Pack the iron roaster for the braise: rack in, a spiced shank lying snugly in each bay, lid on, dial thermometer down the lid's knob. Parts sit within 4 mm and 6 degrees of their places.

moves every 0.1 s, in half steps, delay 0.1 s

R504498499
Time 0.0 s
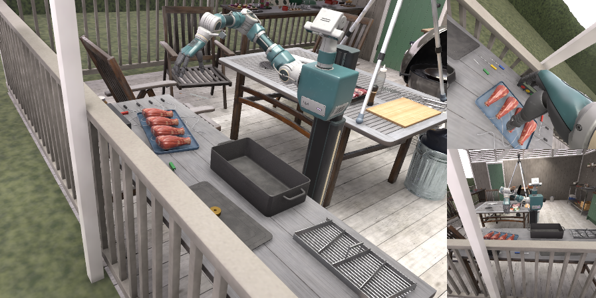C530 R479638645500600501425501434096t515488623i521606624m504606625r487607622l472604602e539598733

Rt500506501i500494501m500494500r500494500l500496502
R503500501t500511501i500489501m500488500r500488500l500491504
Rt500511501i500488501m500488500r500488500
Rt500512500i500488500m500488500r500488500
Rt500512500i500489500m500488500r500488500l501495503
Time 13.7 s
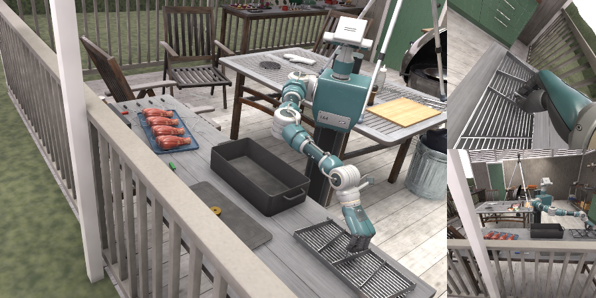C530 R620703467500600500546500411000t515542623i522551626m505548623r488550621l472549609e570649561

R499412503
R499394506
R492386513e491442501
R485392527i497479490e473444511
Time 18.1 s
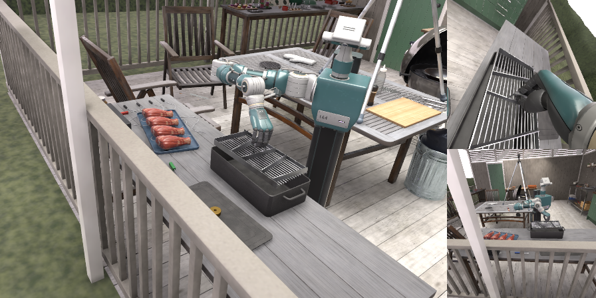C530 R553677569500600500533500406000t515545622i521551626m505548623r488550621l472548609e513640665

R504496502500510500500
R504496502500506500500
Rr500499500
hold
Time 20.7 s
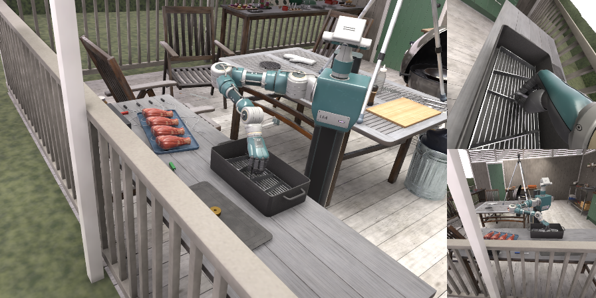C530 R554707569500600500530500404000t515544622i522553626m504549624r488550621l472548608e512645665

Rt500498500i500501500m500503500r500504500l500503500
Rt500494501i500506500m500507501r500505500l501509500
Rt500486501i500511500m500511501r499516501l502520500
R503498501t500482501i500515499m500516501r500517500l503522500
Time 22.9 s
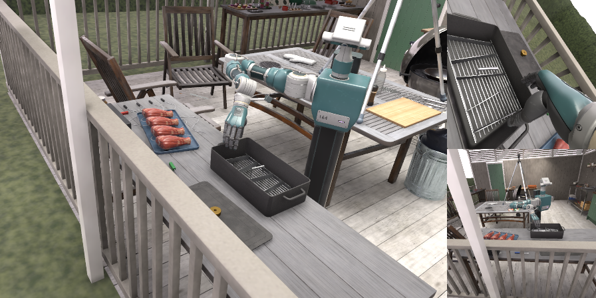C530 R527687594500600500458500409091t515494624i521600626m504599626r487600621l473598605e532642700

R411500582501570502500e545500549
R411500582503570501500e537500538
R411500582503570501500e528498527
R411500582501570502500e519498518
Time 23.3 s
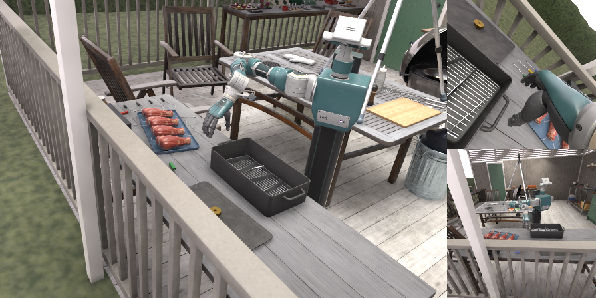C530 R508687611501600500418500442091t515494624i521600626m504599625r487600621l473598605e540642708

R412500581501570502500e511500509
R412500581501570502500e501500502
R411500579501570502500e492498496
R410500578501570502500e485496488
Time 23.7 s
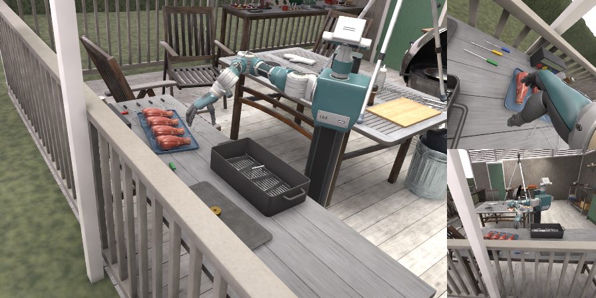C530 R489687629500600500400500490091t515494624i521600626m504599625r487600621l473598605e542642710

R411500579502572499500e478496481
R411500579502572499500e472496476
R410500578501570502500e465500470
R410500578501570502500
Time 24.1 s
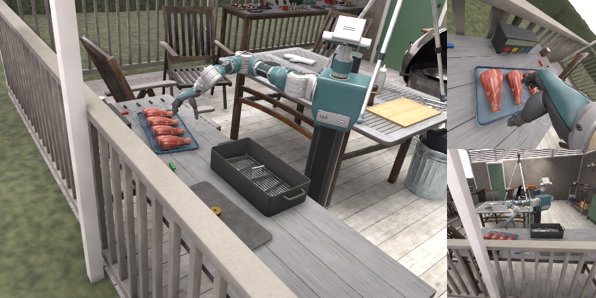C530 R470687646501600499409501542091t515494624i521600626m504599625r487600621l473598605e537641706

R411500579503570501500
R413500578503570501500
R413504575503570501500
R420520571501564502500
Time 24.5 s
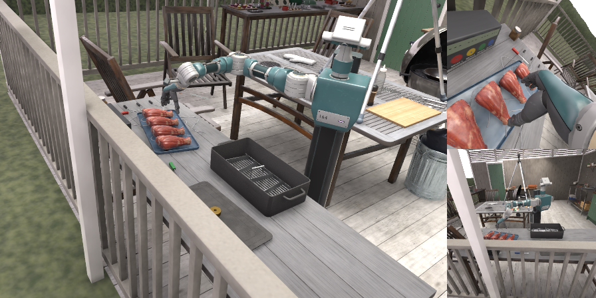C530 R451687664501600499442501581091t515494624i521600626m504599625r487600621l473598605e528641696

R430536561501556502500
R455544540501536502500
R478540517501518502500
R495524503
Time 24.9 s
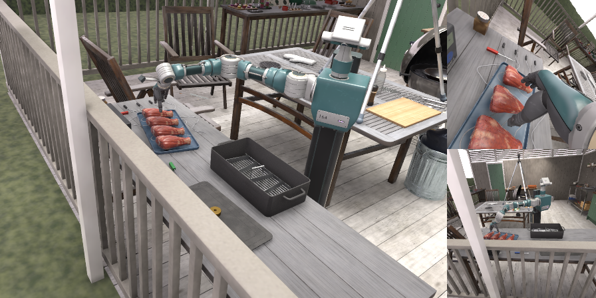C530 R438695675501600499472501596091t515494624i521600626m504599625r487600621l473598605e521641686

hold
hold
hold
hold
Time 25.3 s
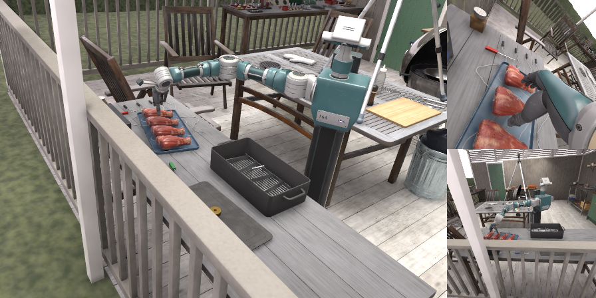C530 R437697675500600500474500596091t515494624i521600626m504599625r487600621l473598605e521641685

hold
hold
R502500499
hold
hold
R504498499
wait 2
Rt500498500i501502500m500502500r500492500l499500500
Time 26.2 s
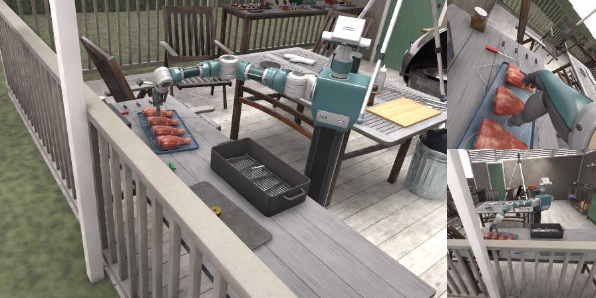C530 R437697675500600500474500596091t515494624i521600626m504599625r487600621l473598605e521641685

Rt500496499i502504499m501504500r500465494l501481505
Rt500495499i502504499m502505500r502446472l506452494
Ri502503499m502505500r503453449l507444467
Rl503465450
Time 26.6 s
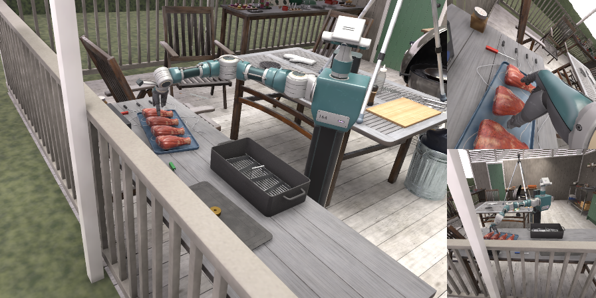C530 R437697675500600500474500596096t515489623i523604625m506605626r489544592l478546598e521641685

Rl501493462
Rl500501486
Rr500501495l501501495
R499510498t500506502i500495501m500495500
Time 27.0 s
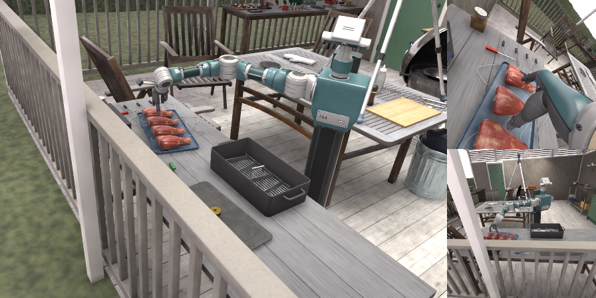C530 R437697675500600500474500596096t515488623i524605625m506606626r490539569l479538561e521641685

R491530494i500495501
R490548492t500504501i500497500
R497560495503500501500t500503501i500504499m500501500
R502556499t500509501i500503499m500497500r500500498l500500499
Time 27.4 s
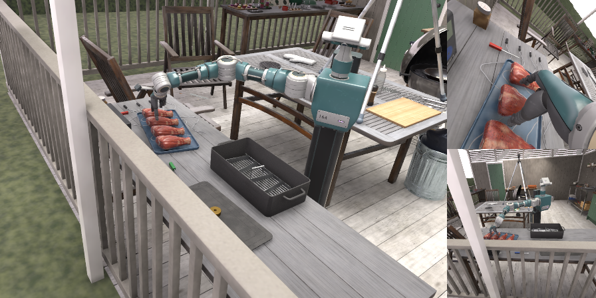C530 R435706674500600500474500596091t515494625i523597627m506602626r490540566l479539559e519642681

R503544501t500500499i500503499m500498500r499500500l500500501
R503528501t500504501m500497500r500500499l500501500
Rt500495499i500501499m500500499r500500501l500500501
Rt500500501i500499500m500498500r501500500l500500499
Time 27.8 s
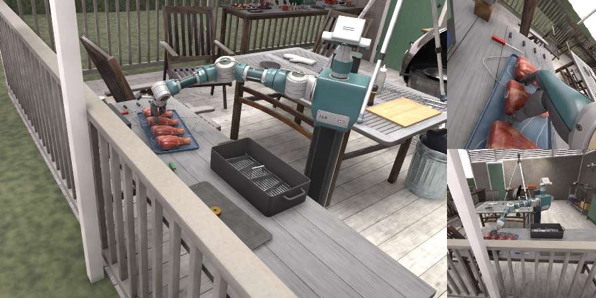C530 R435713674500600501474499596087t515498626i524600626m506599625r490540566l479539559e518642679

Rt500507501i500496501m500494500r500500498l500500498
Rt501518502i500491502m500489501r500500497
Rt501529501i499485502m500485500r500500497l501500497
Rt501529499i499486501m500487499r500500497l501501498
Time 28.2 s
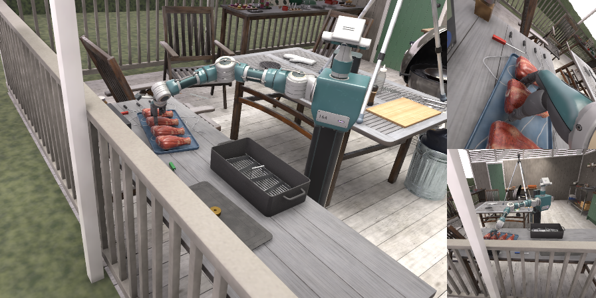C530 R435713674500600501474500596073t515505627i523595627m506593626r490540563l479539557e518642679

Rt501528497i499485500m500486498r500500497l501501498
Ri499485500m500486498r500500497l500500498
Ri499485500m500486498r500500497l500500498
Rt500529496i499484500m500485498l500500498
Rr500501498l500501498
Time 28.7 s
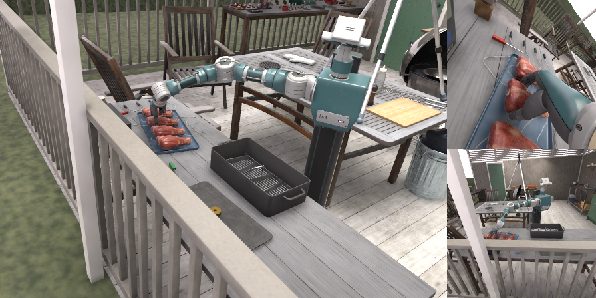C530 R435713674500600501474499596070t516506626i523592626m506590625r491540559l479540553e518642679

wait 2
Rt501530496i500485500r499501499l500501499
R506494501
hold
Rr500501499l500500499
hold
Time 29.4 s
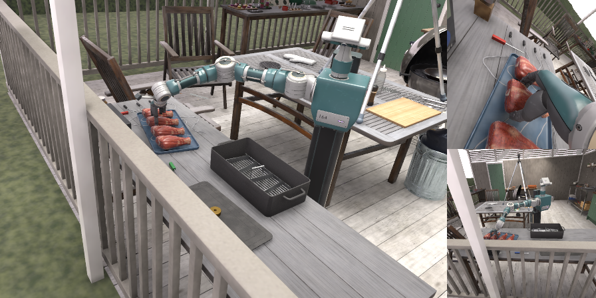C530 R436713674500600501474499596069t515507626i524592626m507590625r490542556l478542551e518642680

hold
R503470501
R503442501
R506410501
R508388497500498500500
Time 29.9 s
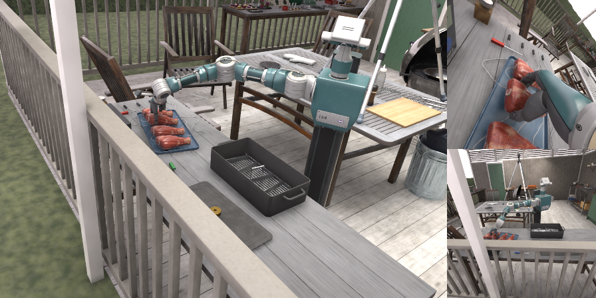C530 R435706674500600501474499596069t515507626i524592626m507590625r490542556l478542551e519641682

R519382482499490498500
R534392465499478498500e512502525
R555420442500462500500e521506539
R571452423500450500500e527506544
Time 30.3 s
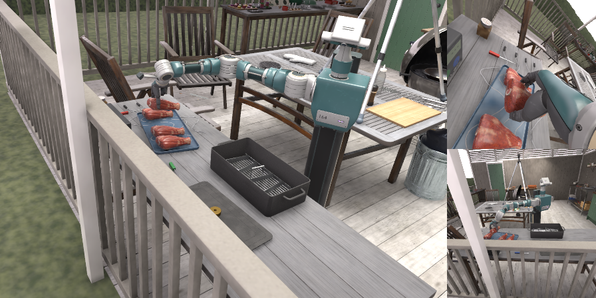C530 R440683669500600500463500593069t515507626i524592626m507590625r490542556l478542551e523641689

R581478412500442500500e526502543
R583494408499438498500t501531496i499482500m499484498r500501499e526502535
R584500407499438498500e522502529
R584500407499438498500e518502519
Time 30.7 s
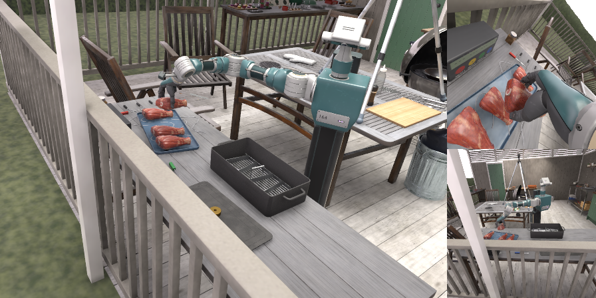C530 R457679651499600500428499569069t515507626i524592626m506590625r490543556l478542551e529642697

R587500408499438498500e514502514
R587500408499438498500e508504509
R587500408501438497500e503504505
R587500408501438497500e498504497
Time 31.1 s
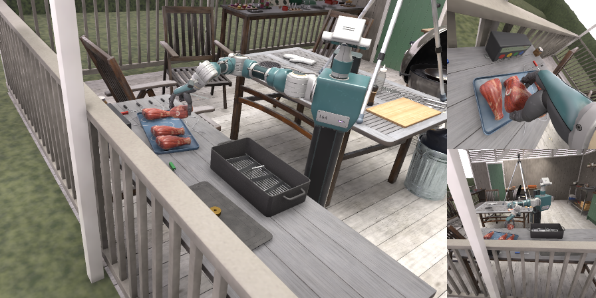C530 R474679632499600500405499532069t515507626i524592626m506590625r490543555l478542551e531642699

R590500408499436498500
R591498410499436498500
R592498411499438498500
R593500413499438498500
